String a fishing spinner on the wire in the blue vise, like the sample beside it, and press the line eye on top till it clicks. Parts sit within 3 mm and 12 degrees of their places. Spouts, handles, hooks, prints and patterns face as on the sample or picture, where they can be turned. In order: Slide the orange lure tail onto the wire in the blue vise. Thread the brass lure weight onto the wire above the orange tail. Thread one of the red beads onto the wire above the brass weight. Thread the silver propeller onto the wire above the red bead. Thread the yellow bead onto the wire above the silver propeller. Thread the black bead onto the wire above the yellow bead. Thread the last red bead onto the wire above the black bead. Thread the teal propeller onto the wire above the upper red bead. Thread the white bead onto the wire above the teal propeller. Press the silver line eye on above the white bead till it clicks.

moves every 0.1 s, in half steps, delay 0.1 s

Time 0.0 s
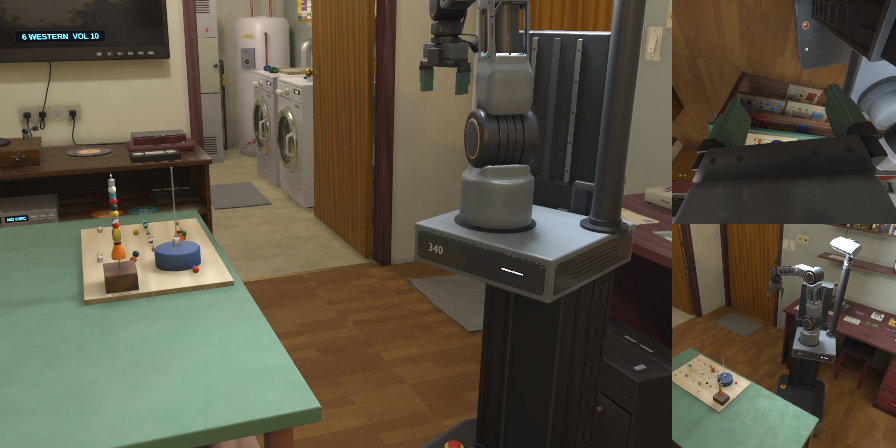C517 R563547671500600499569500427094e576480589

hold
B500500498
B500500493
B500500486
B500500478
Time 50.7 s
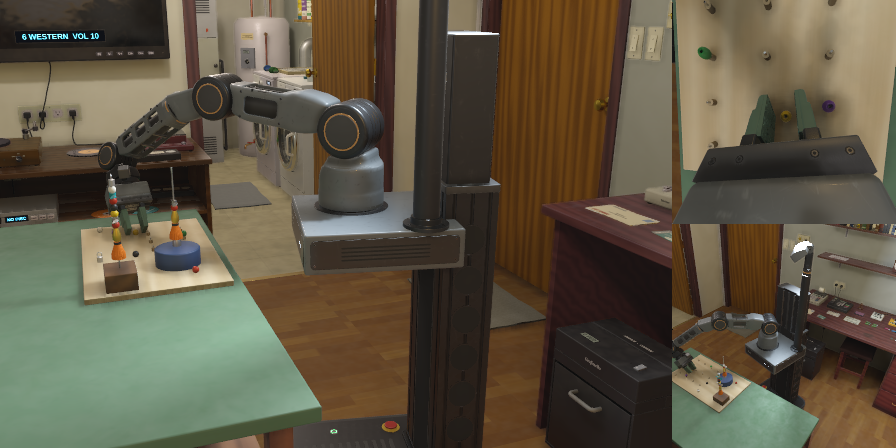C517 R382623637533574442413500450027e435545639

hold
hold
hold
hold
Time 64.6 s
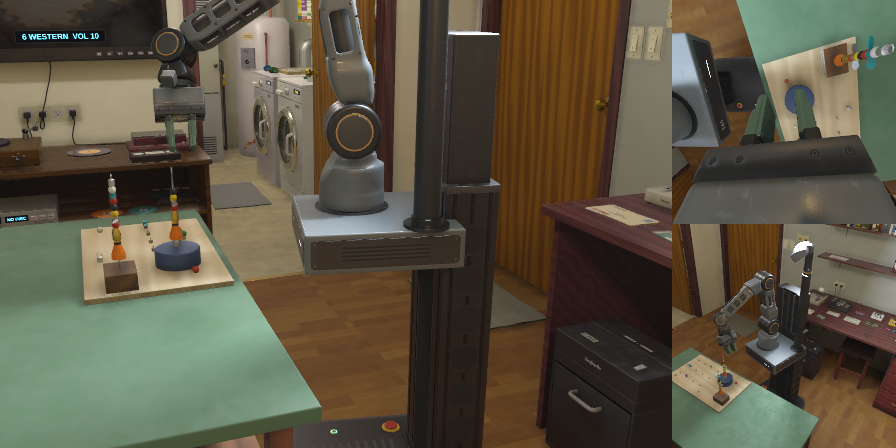C517 R426566579511591459403500474027e495481608

R508600490528508505500
R504602494526508505500
R502602496524508505500
R502600496524508505500
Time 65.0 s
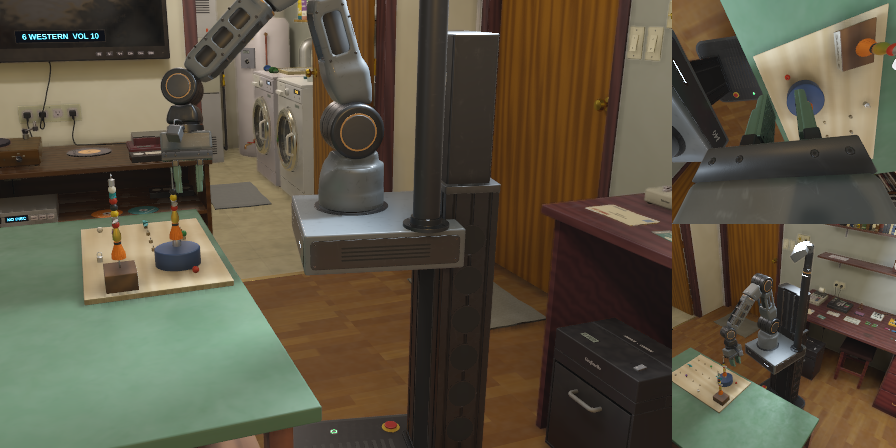C517 R429587576506597478402501480027e487482604

R500596498522506505500
R500590500520506504500
R500572500516504504500
R500554498510504504500
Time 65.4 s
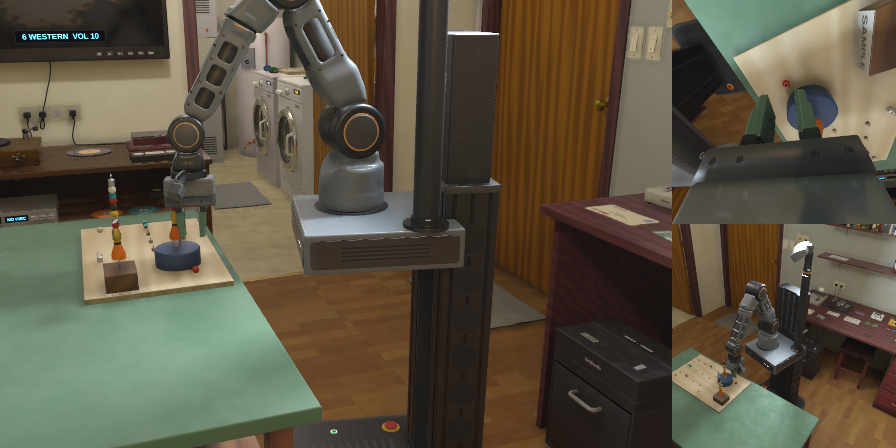C517 R429608576502600494401501485027e473489596

R500532500506502502500
R500516502
hold
hold
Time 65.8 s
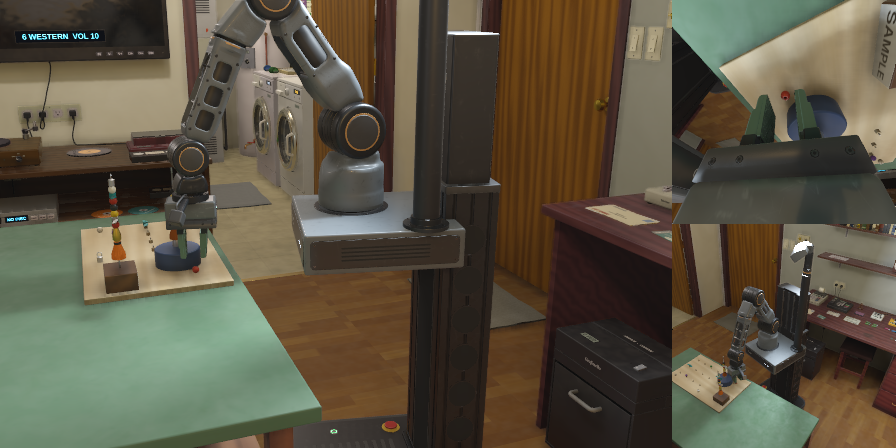C517 R429616576500600500401500487027e467493593

hold
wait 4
R500506500
R500514500
R500524500
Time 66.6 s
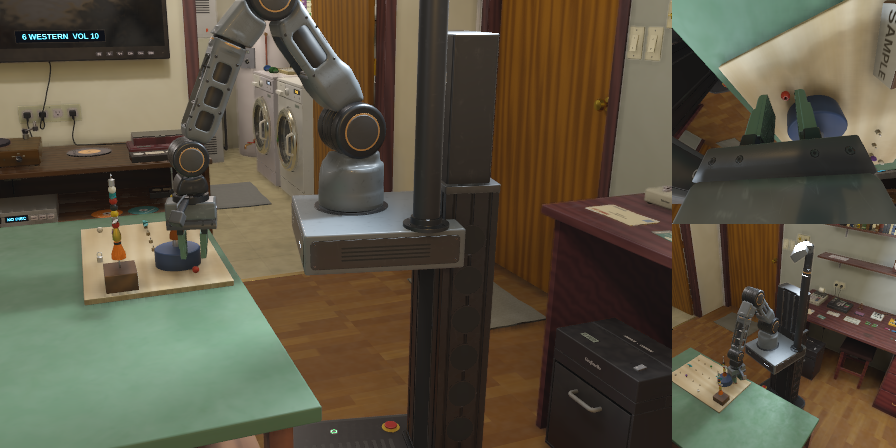C517 R429617576500600499401500487027e467493593

R500532500
R500534500
R500530500
R500520500
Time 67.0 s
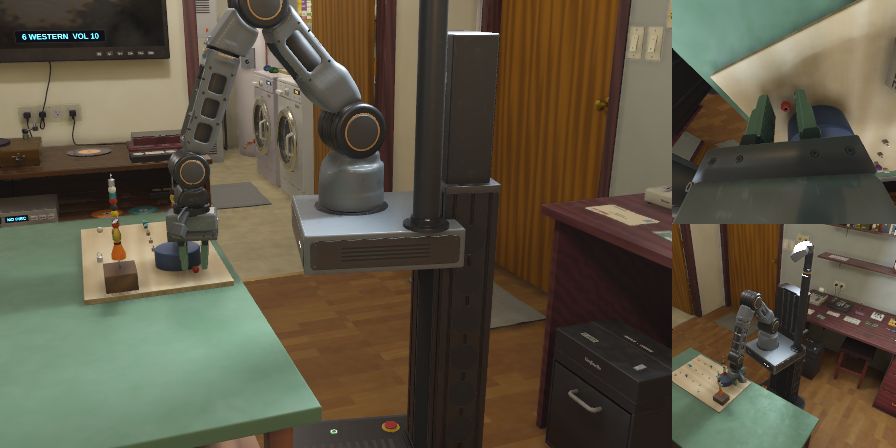C517 R429623576500600500401500487027e462496591

R498512500
hold
hold
R500498500502500500482
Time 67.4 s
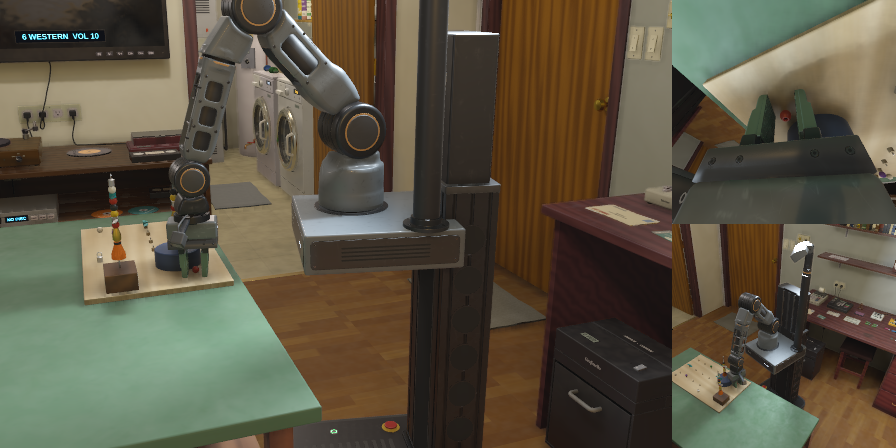C517 R429626576500600500401500487028e460499590

hold
hold
hold
hold
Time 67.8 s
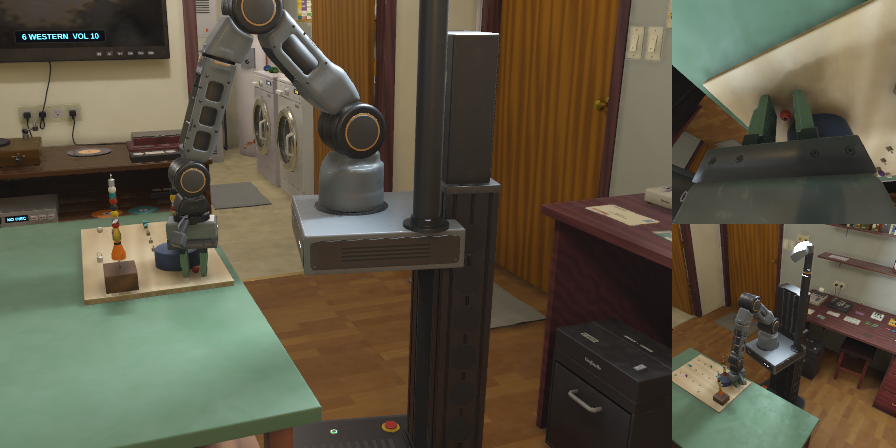C517 R429626576500600500401500487020e460498589

hold
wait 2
R500496500
R500488500
R502470500
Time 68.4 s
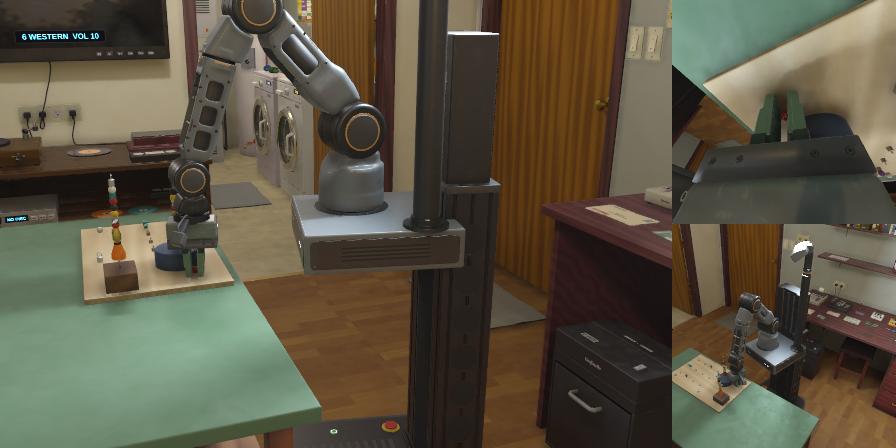C517 R429626576500600500401500487012e460498590

R502452500
R508430496498498500500
R514414492500494500500
R512406492500492500500
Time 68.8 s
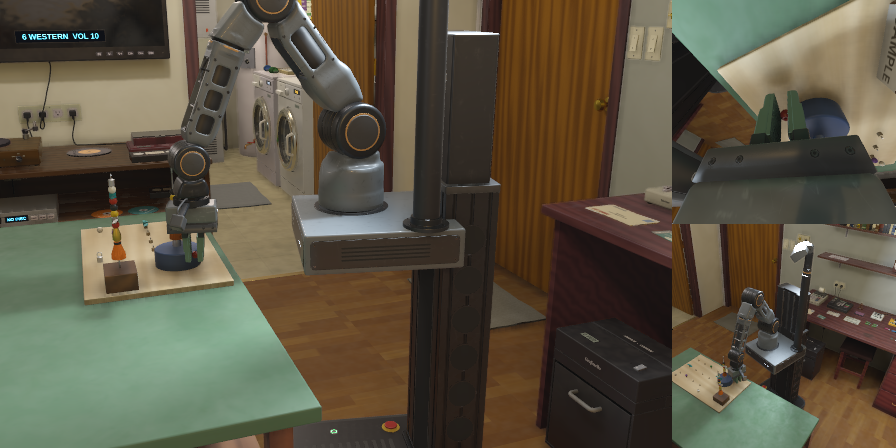C517 R430616575500600500401500486012e468492593

R506404496500492500500
R500402500500492500500
R496400504500490500500
R494400506500490500500
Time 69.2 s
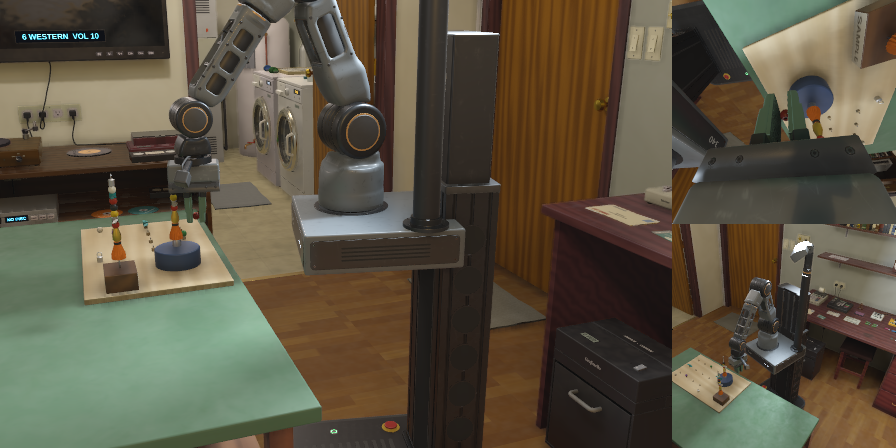C517 R431595575500600500402500480012e485484599

R492406508500490498500
R482420518502490498500
R469438529502490500500
R461468541500492500500
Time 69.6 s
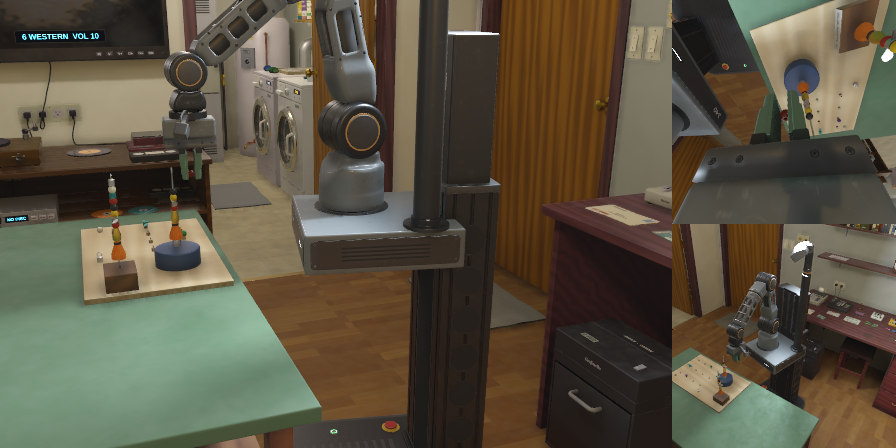C517 R429575577500600500404500473012e496481605

R457494547500492500500
R461510543500494500500
R469512535500496500500
R481506522
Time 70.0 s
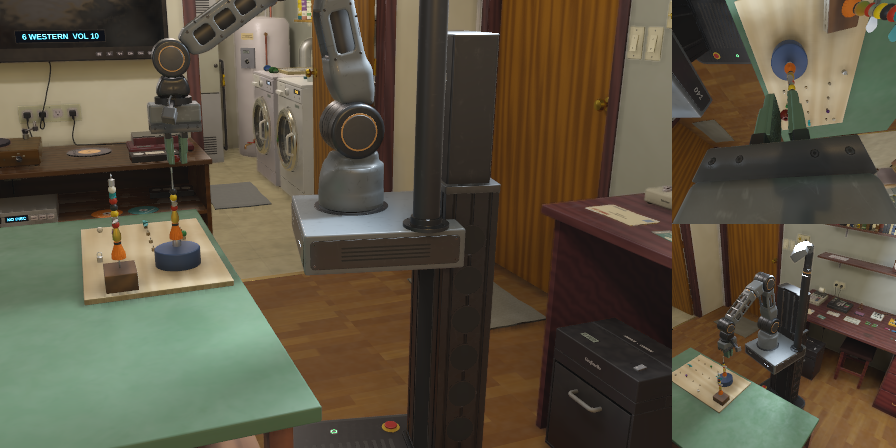C517 R421572586500600500406500467012e493481606

R490502510502498500500
R496502504
hold
hold
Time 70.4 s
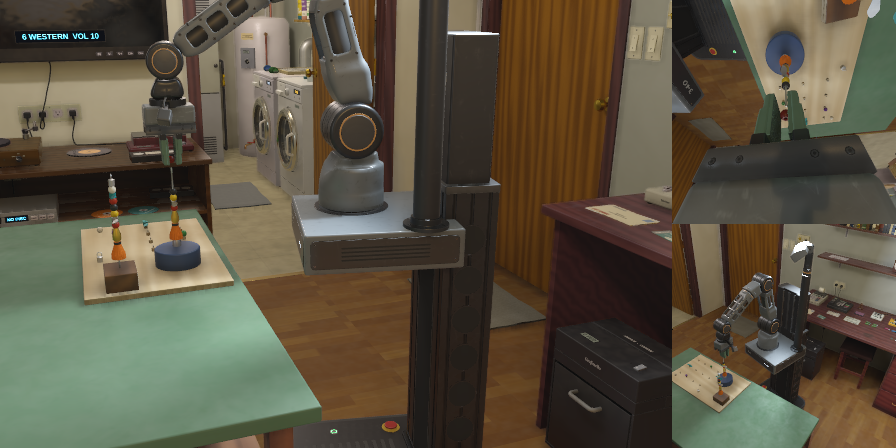C517 R418573589500600500406500466012e490482606

hold
hold
R500502500
R500506500
R500510500
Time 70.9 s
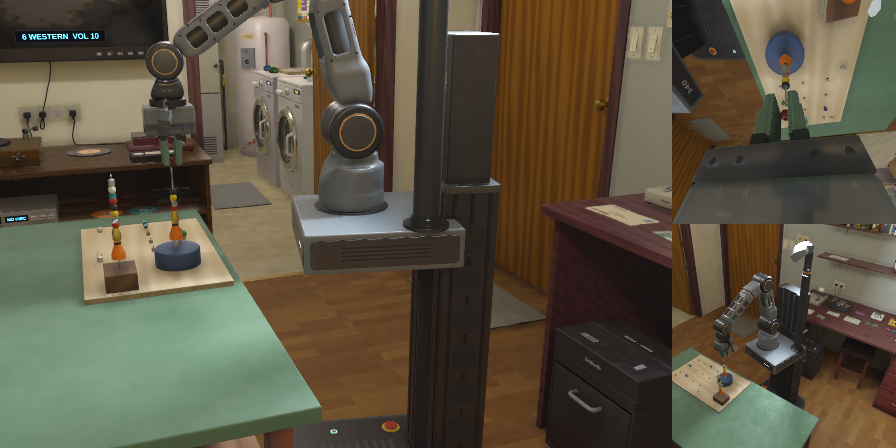C517 R418573589500600500406500466012e490482606

R500514500
R500520500
R500530500
R500540500
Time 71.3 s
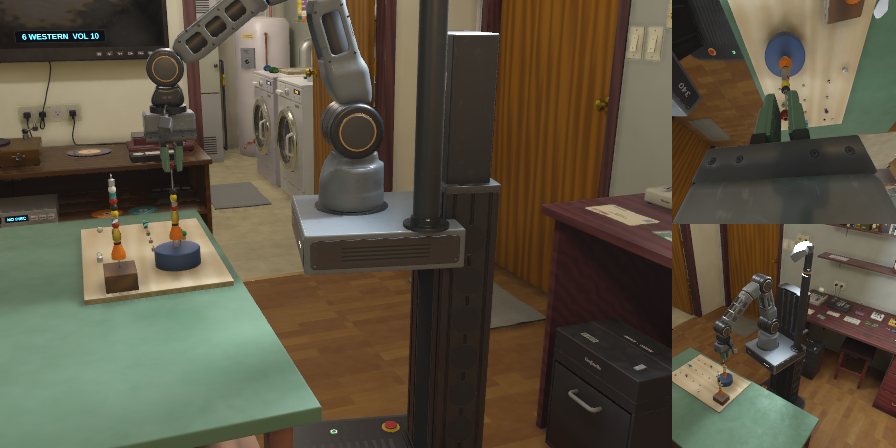C517 R418577589500600500406500466012e488482605

R500540500
R500536500
R500524500
R500512500500500500515
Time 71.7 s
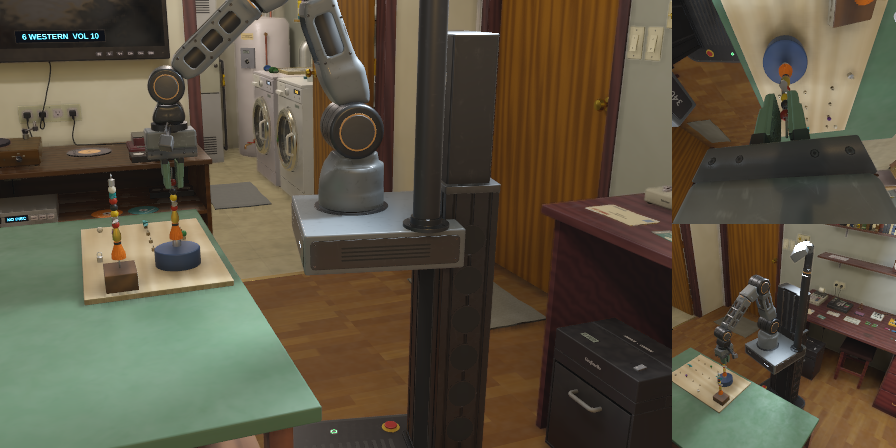C517 R418585589500600500406500466012e484483604

R500504500
hold
hold
hold
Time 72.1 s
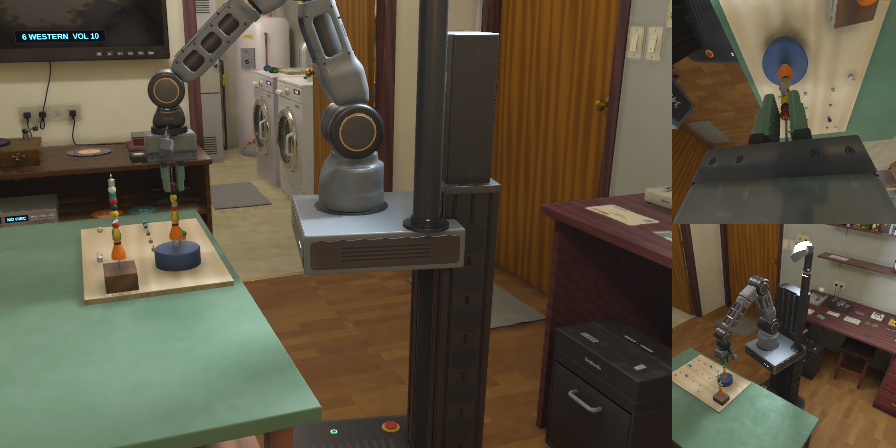C517 R418586589500600500406500466019e483484604

hold
hold
hold
R498498506498500500500
R494494514496500500500
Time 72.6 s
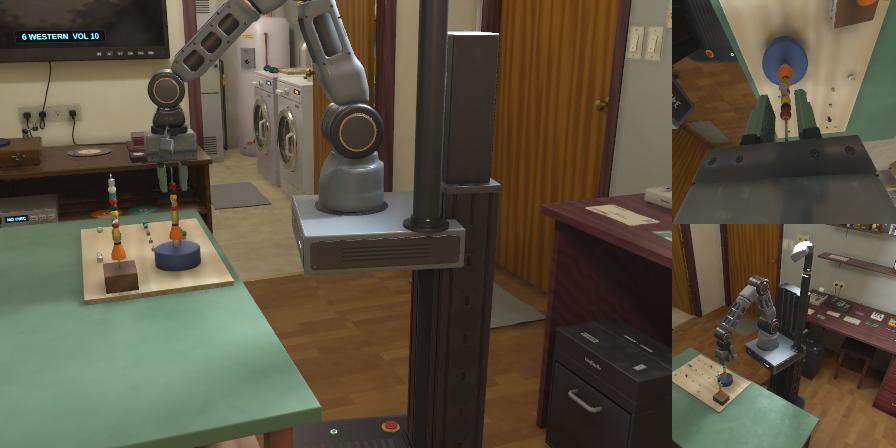C517 R418586589500600500406500466027e483484604

R487486536490500498500
R479482558486500496500
R468488573480500494500
R462502581478500491500
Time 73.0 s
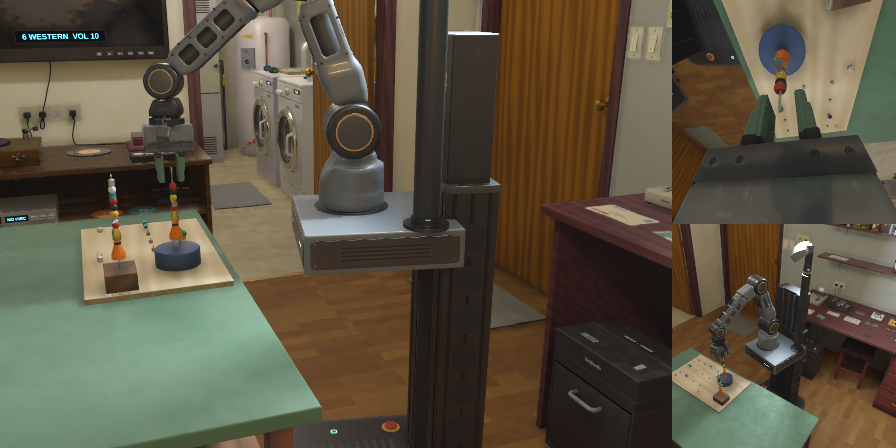C517 R414583598502600492406499466027e482484607

R458520583476502489500
R456534581474502489500
R454540579474500491500
R452542581476500493500
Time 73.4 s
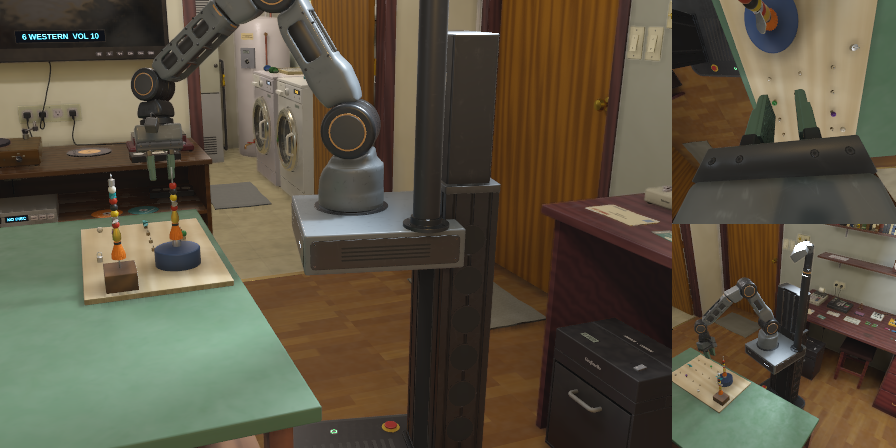C517 R405588616510596473406500467027e470489615

R452544581476500491500
R452544581476500491500
R454544579476500491500
R456544577476500491500
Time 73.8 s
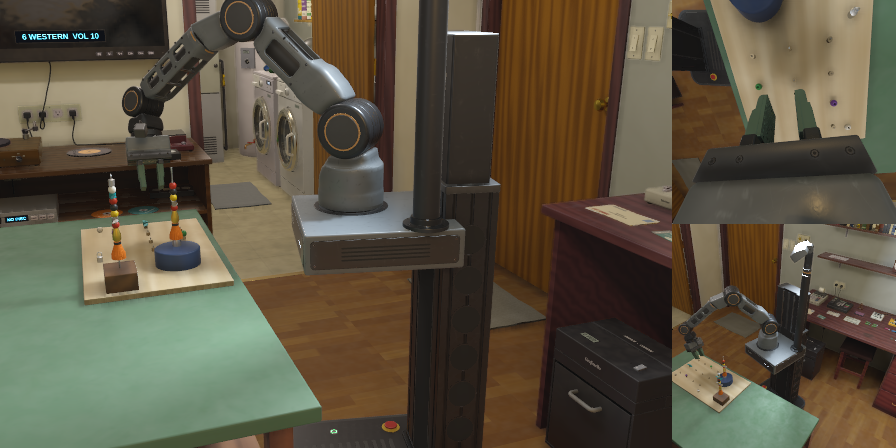C517 R394597633516588455406500467027e454503629

R458542573476500491500
R463540563476502493500
R473544543482502496500
R483546526488500496500
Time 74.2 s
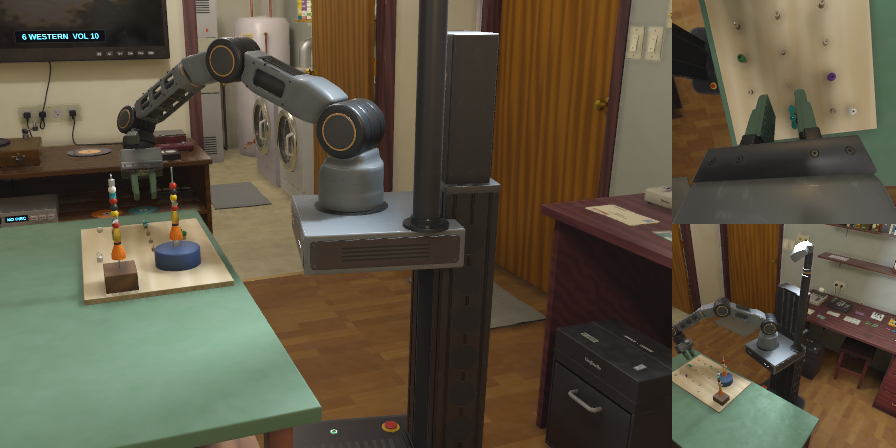C517 R386606648521577440406500467027e443526642

R492534510494500498500
R498518502496500500500
R500504500
hold
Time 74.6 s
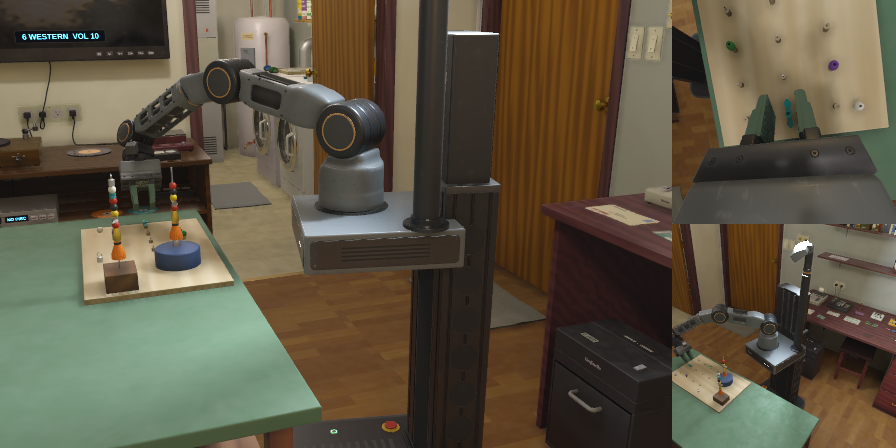C517 R384612650522574436406500467027e440537646

hold
hold
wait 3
R500506500
R500512500
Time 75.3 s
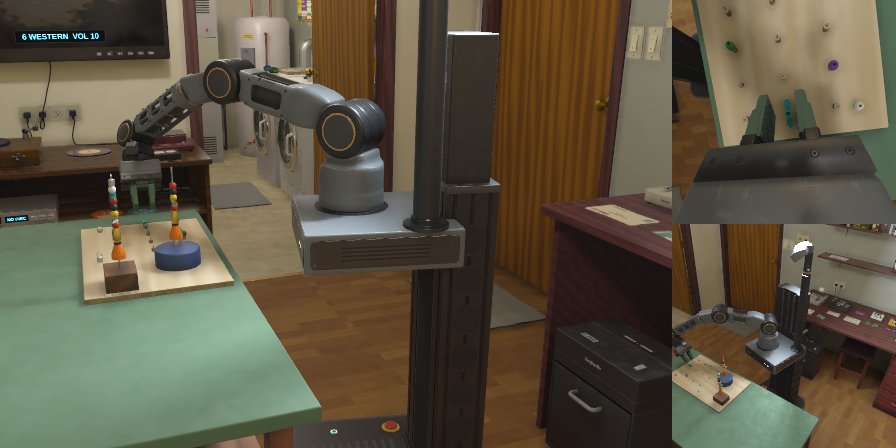C517 R384612650522574437406500467027e440538646

R500522500
R498530500
R498532500
R500528500
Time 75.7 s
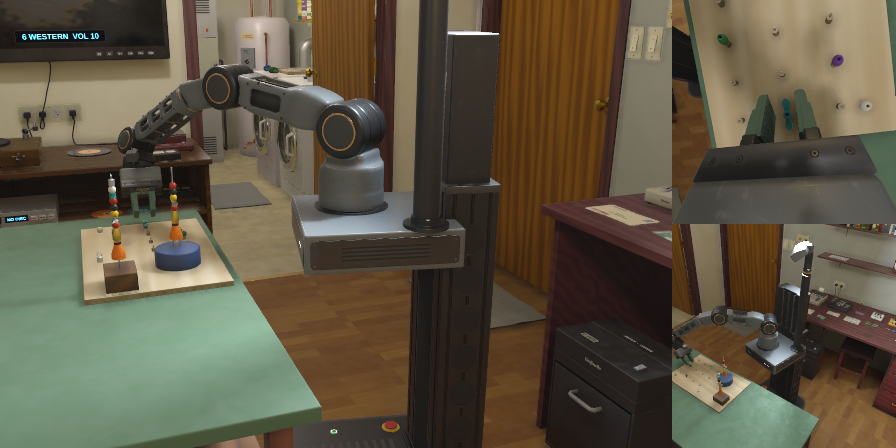C517 R384617650522574437406500467027e440541646

R502520500
R500510500
R500504500
hold
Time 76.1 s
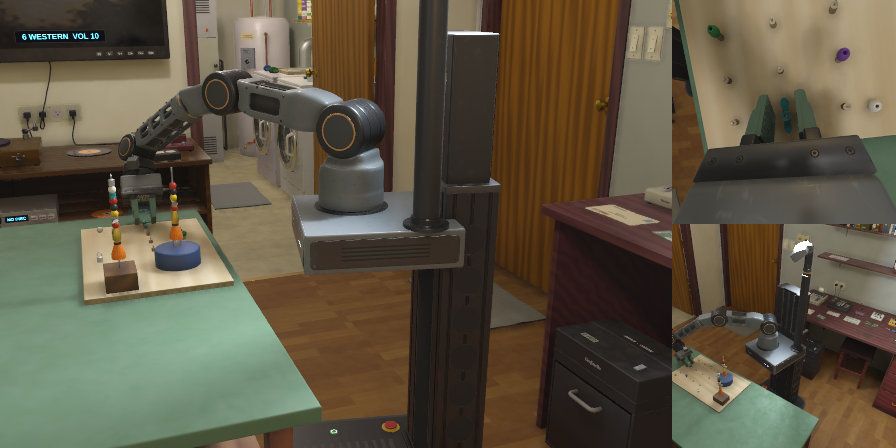C517 R384621650522574437406500467027e439544647

R500500500500500500482
hold
hold
hold
hold
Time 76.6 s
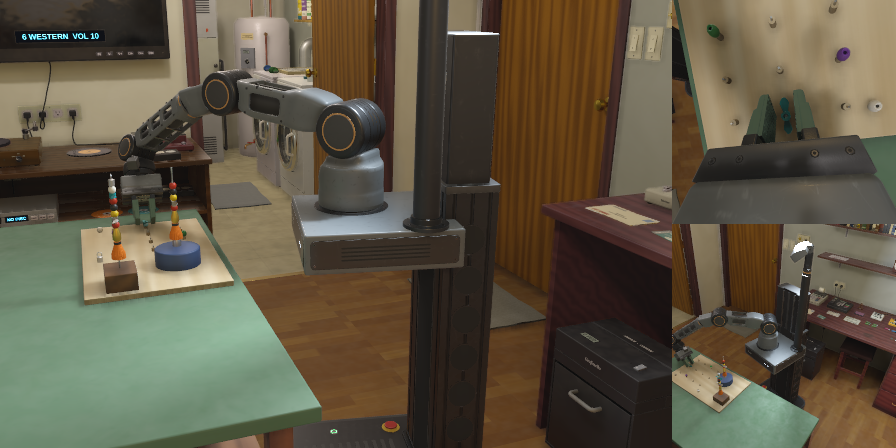C517 R384621650522574437406500467020e439544647

hold
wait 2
R500496500500500500497
R500486500
R500464498
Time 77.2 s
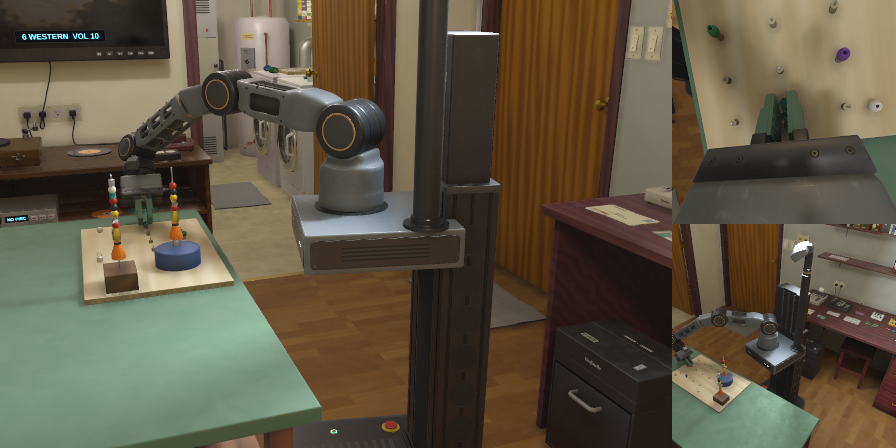C517 R384621650522574437406500467011e439544647

R502444494
R515432472
R529430447
R538430431
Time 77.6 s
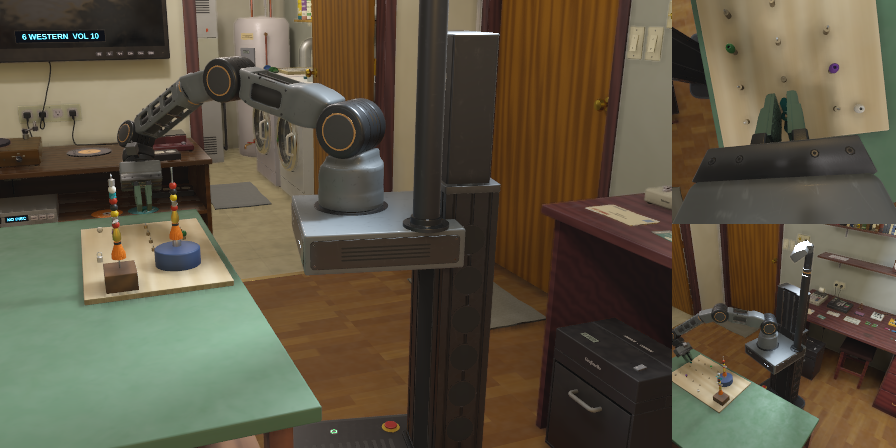C517 R385611648522574437406499467011e441534645

R540436425
R540438423
R542438423
R542436423
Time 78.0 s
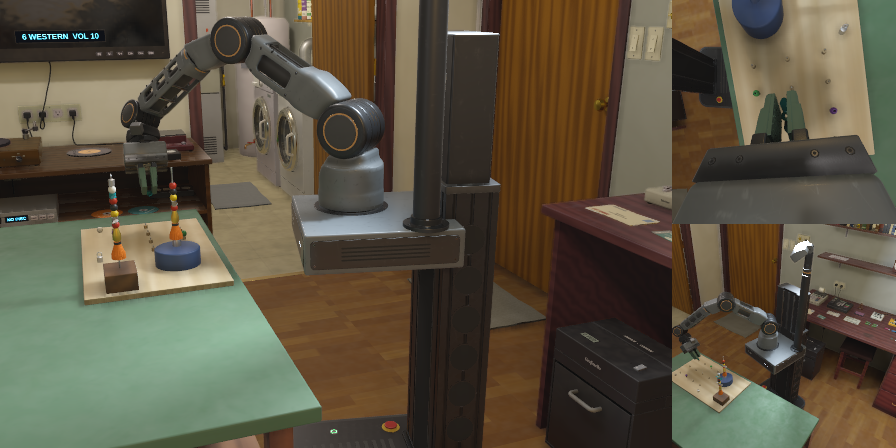C517 R394596632522574437406499467011e448513635

R542438423
R542438423500498498500
R542438423
R540438423
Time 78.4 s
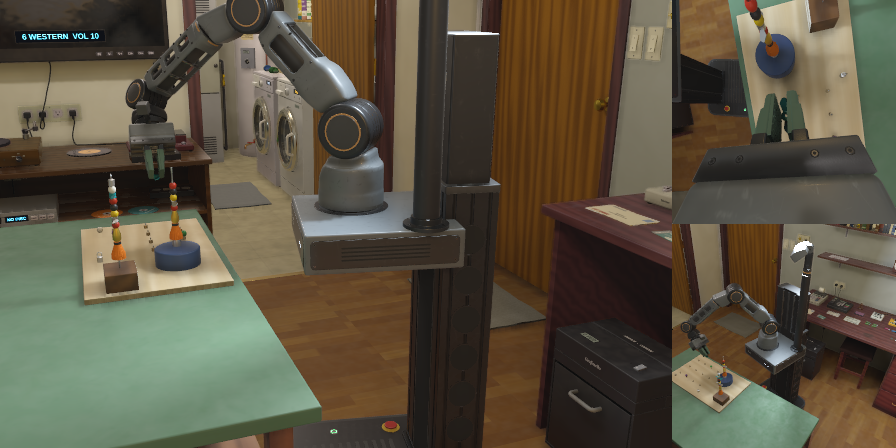C517 R403583615522575437406500467011e459498625

R540440423
R538450427
R536464431
R531488441
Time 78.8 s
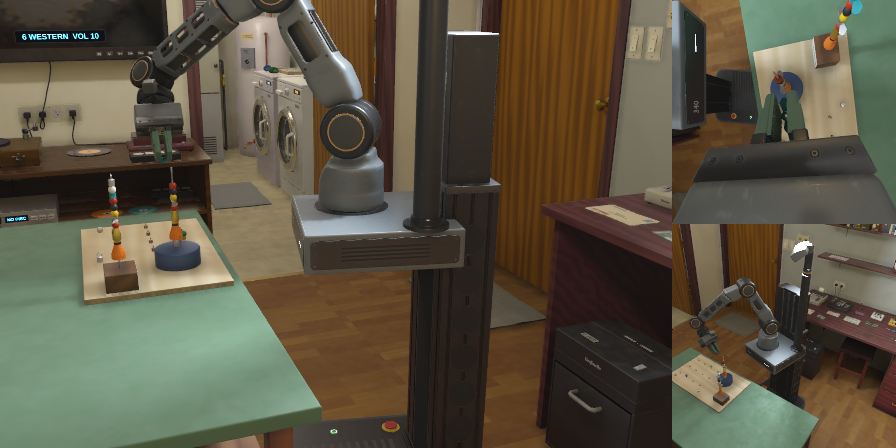C517 R412571599522575437406500466011e471489617

R523504453
R515508472
R506506486
hold
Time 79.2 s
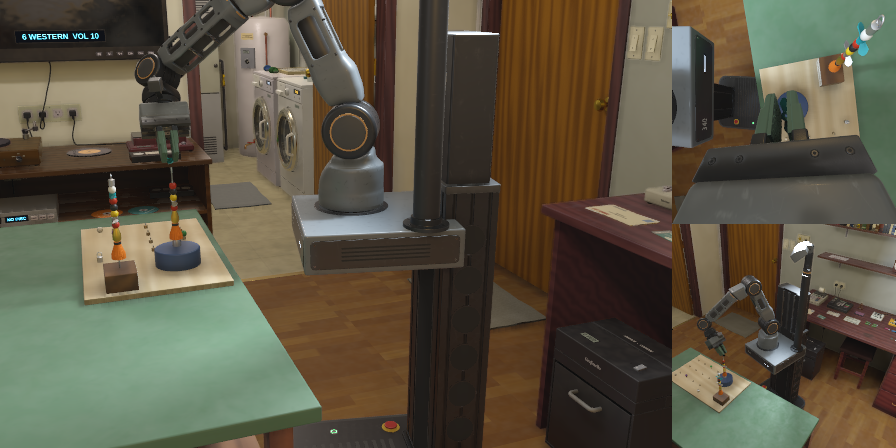C517 R417570589523574437406500466011e476486613

hold
R500500500
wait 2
R500502500
R500504500
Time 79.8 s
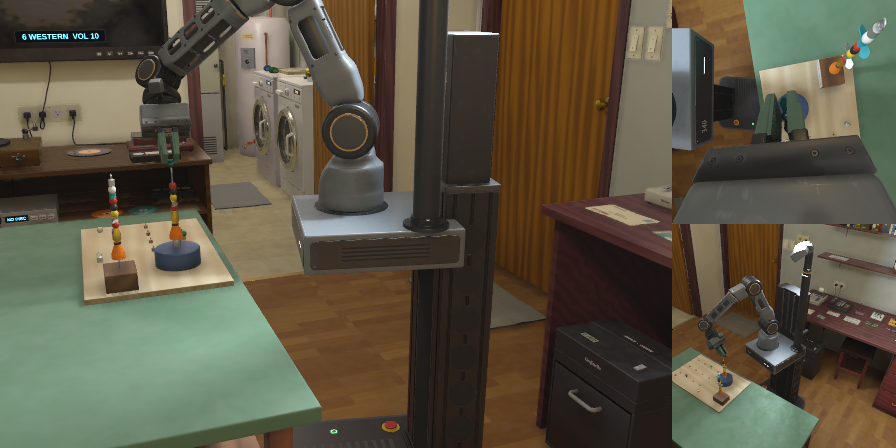C517 R418570588523574437406500466011e476486613

R500508500
R500512500
R500520500
R500528500
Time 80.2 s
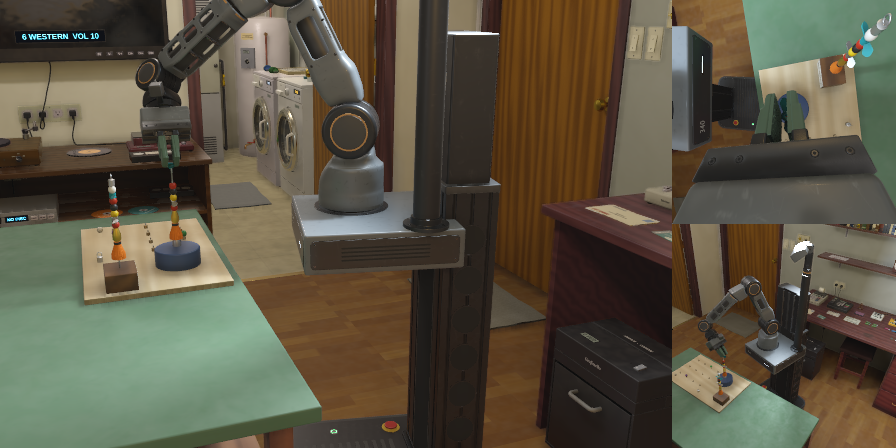C517 R418572588523574437406500466011e475486613

R500536500
R500530500
R500520500
R500512500500500500516
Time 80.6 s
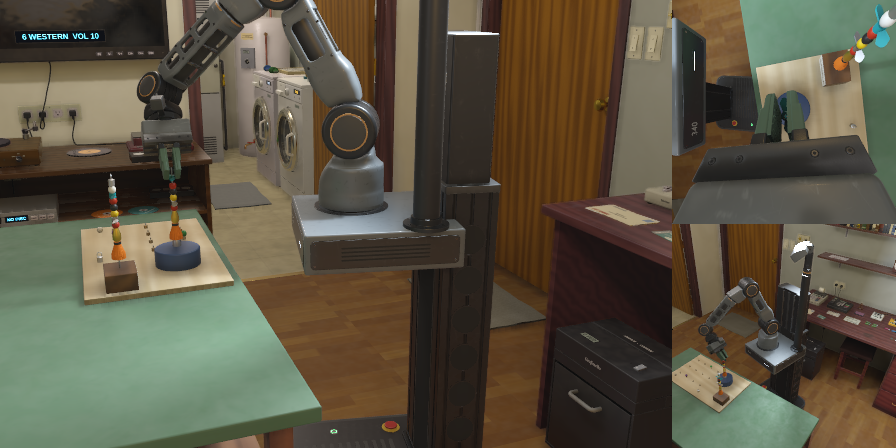C517 R418579588523574437406500466011e472488613

hold
hold
hold
hold
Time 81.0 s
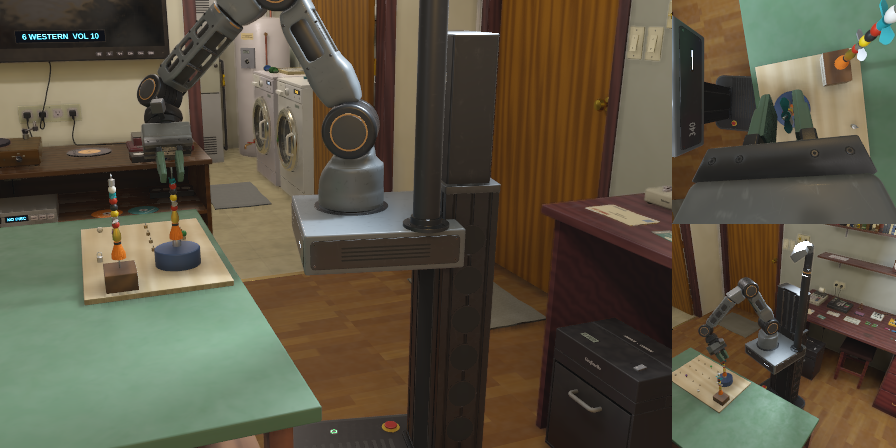C517 R418580588523574437406500466027e471488613

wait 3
R498498504
R494494514500502500500
R485488534500506500500
R477484553500510500500
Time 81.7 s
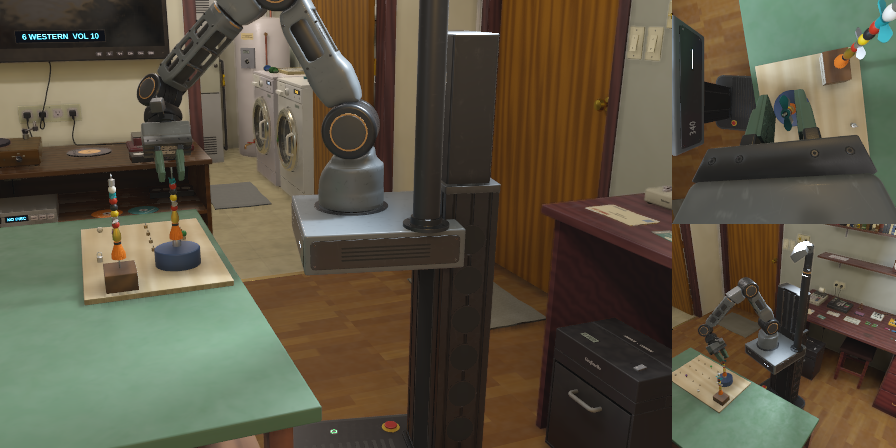C517 R417579590523574437406500467027e471488614

R460492567500512500500
R442506575500516500500
R430524568500518500500
R427538562500518500500
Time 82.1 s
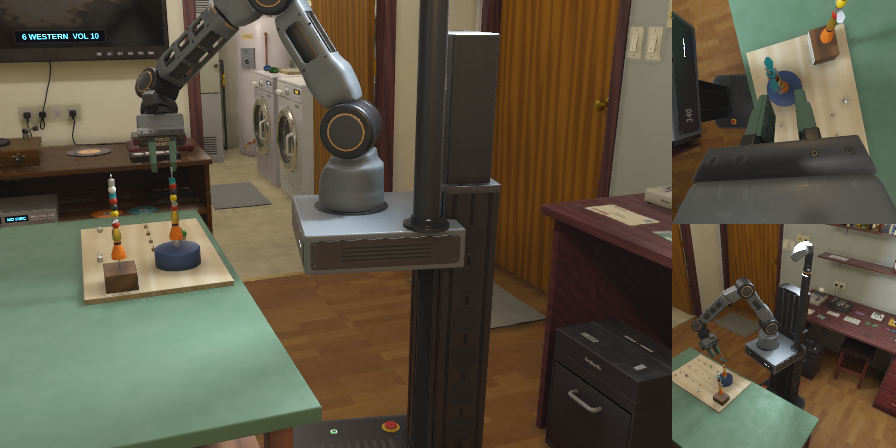C517 R409578603517574435403500475027e467491619

R425544556500516500500
R423546556500516502500
R423546554502518502500
R425546554502518500500
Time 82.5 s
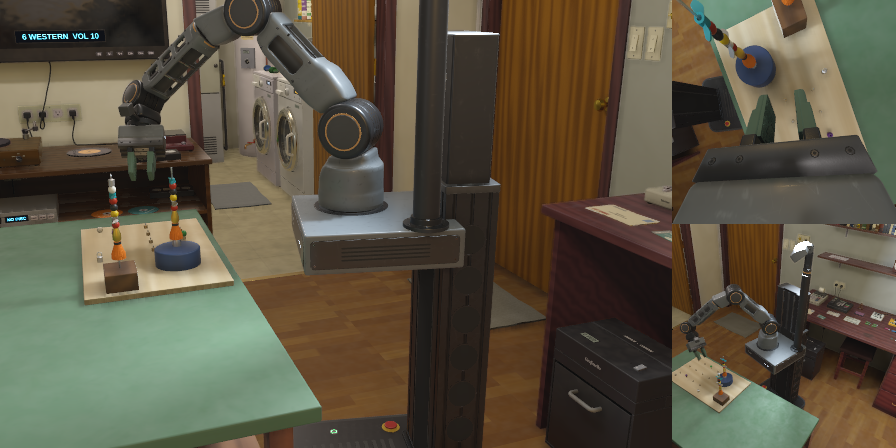C517 R392586616509574433401500488027e455502627

R425546554500516500500
R423546556500516502500
R423546556500518502500
R423546554500518500500
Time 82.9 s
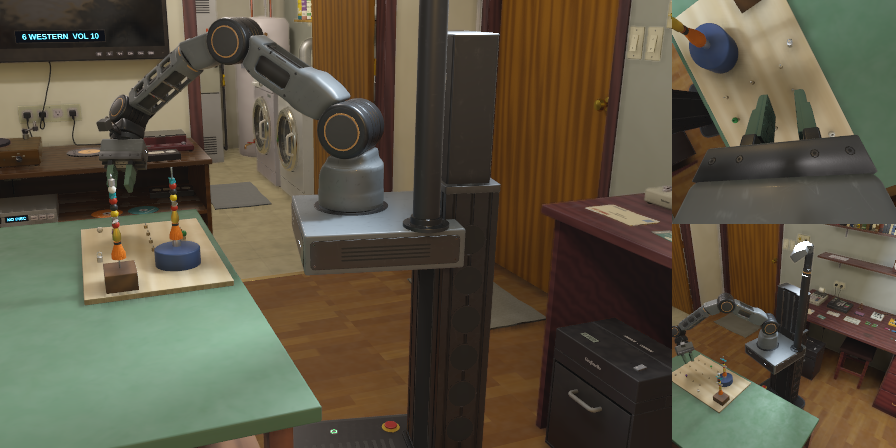C517 R376596628501574433400500500027e445518635

R427546552500518500500
R435546547500518502500
R455548531500514502500
R474548515502510502500
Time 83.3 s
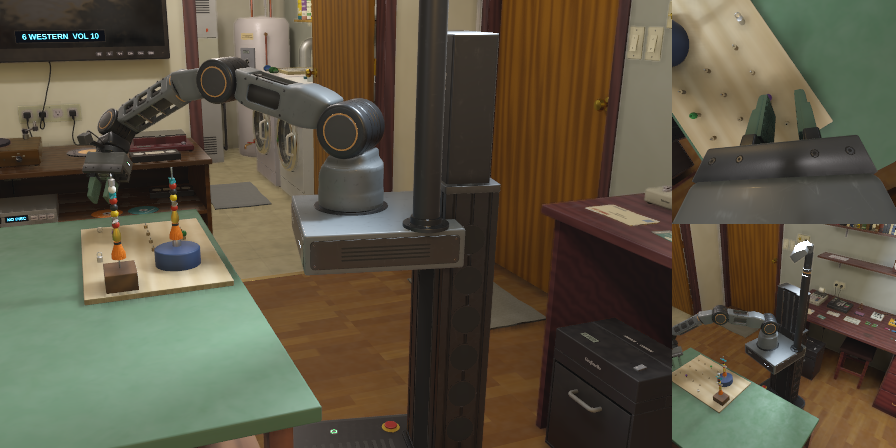C517 R361606639492574433401501513027e437539641

R486534504
R494516500500504500500
hold
R500500500
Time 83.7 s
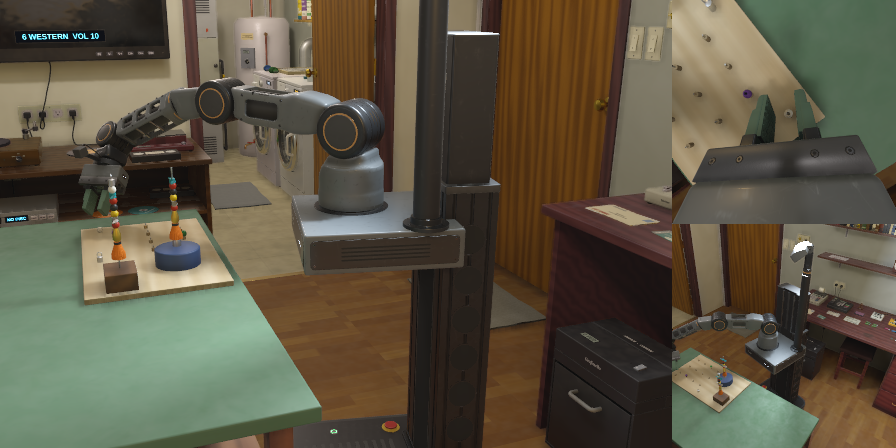C517 R357613641489574434402500517027e436548642

hold
hold
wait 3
R500506500
R500514500
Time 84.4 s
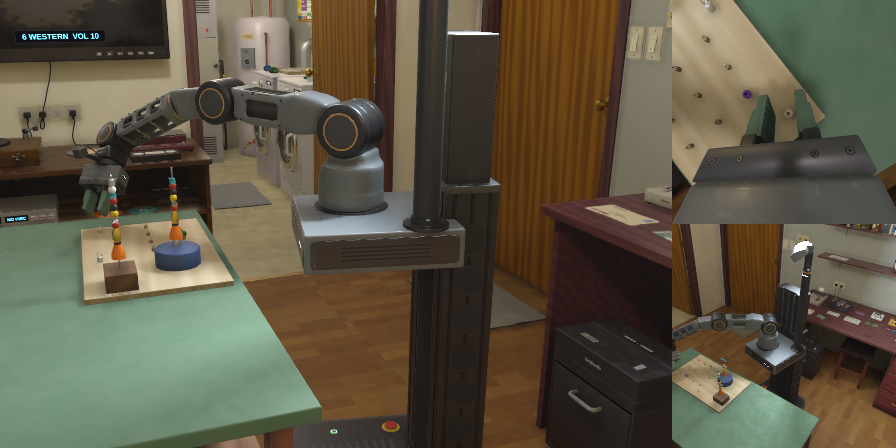C517 R357613641488574434402500518027e436548642

R500524500
R500532500
R500534500
R500532500
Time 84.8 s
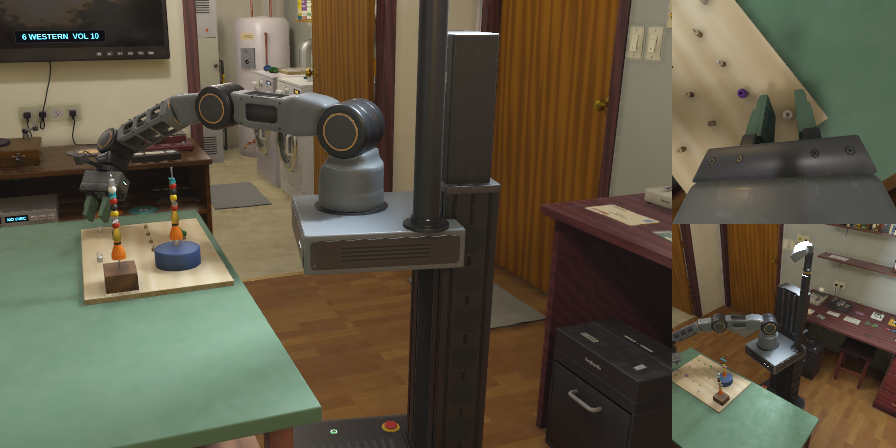C517 R357618641488574434402500518027e436552642

R500520500
R500512500
hold
hold
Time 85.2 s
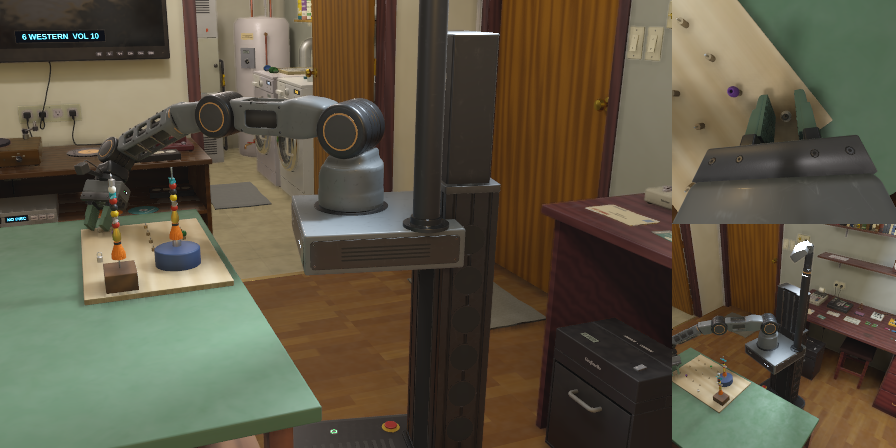C517 R357623641488574434402500518027e435556642

R500500500500498500483
hold
hold
hold
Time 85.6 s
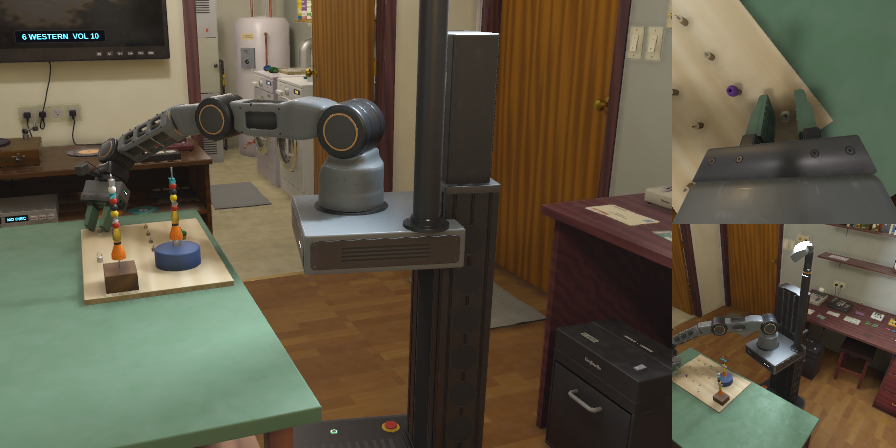C517 R357623641489574434401500517027e435557642

hold
hold
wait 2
R500494500
R500486500
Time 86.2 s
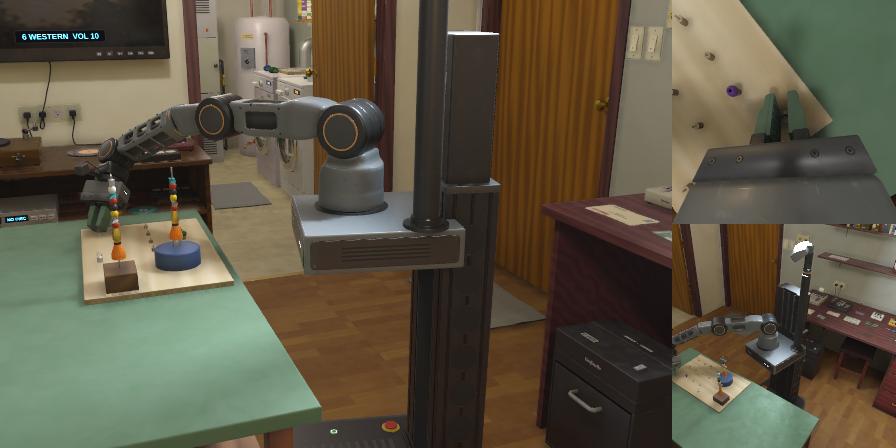C517 R357623641489574434401500517013e435557642

R502466500500498500500
R506448496500492500500
R524436479500488500500
R545434459500484500500
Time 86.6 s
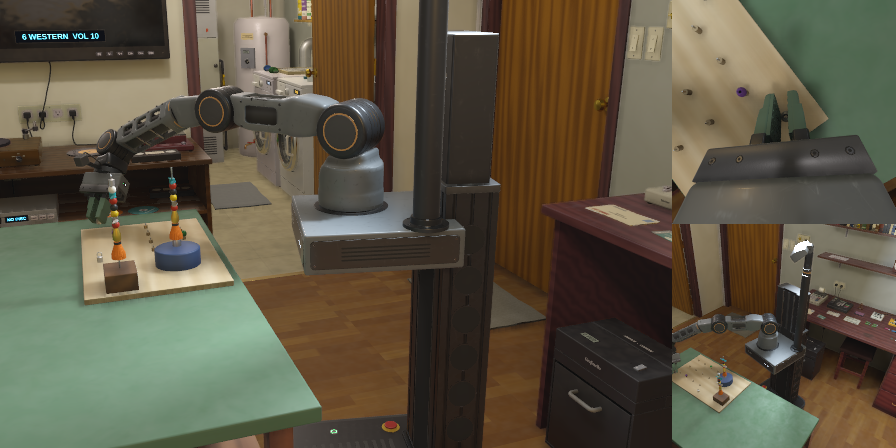C517 R357616641490574434401500515012e436551642

R559434445500484500500
R565440441500484500500
R569442440500484500500
R569442440500484498500
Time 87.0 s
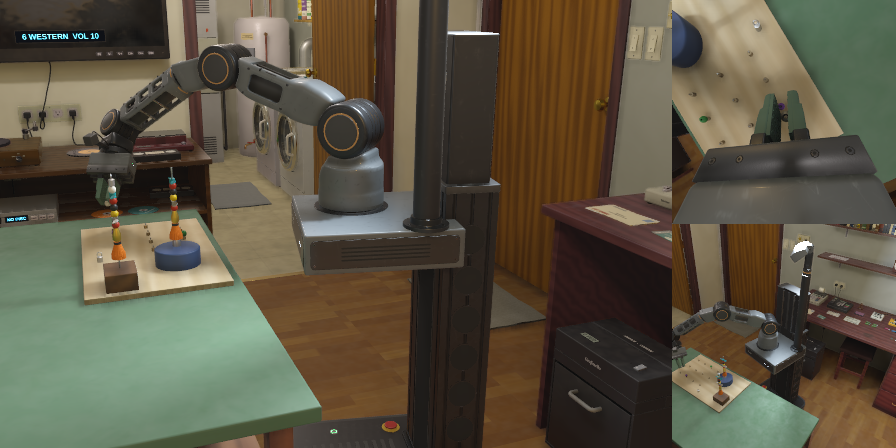C517 R369603631497574433400499504012e440526637

R567444442500484498500
R567444440500482498500
R567442440500484500500
R567442440500484500500
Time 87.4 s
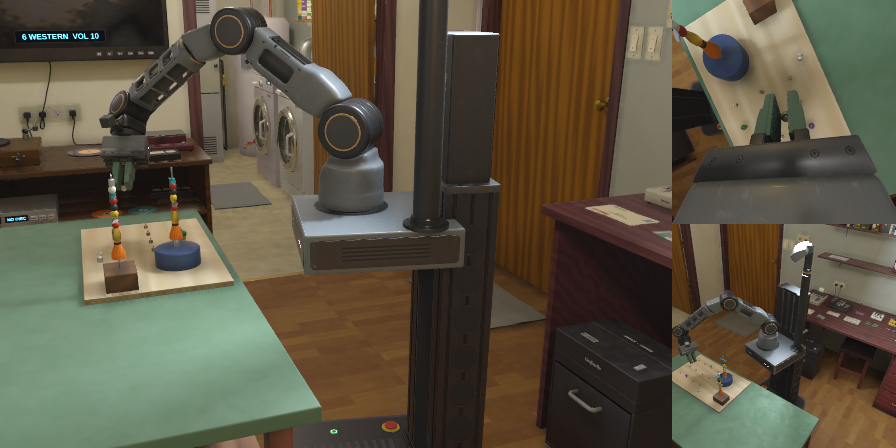C517 R384590618505575434400500492012e449508629

R567442440500484498500
R567444440498484498500
R567444440498484500500
R565446441500484500500
